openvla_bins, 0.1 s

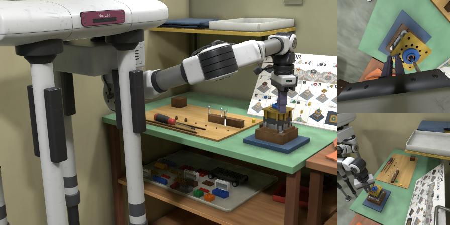R 385 -13 1470, 3 96 27, -8 -26 96, 9. Base. Camera 1309, -2 -96 -27

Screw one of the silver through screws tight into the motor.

128 128 128 128 167 138 0 128 128 128
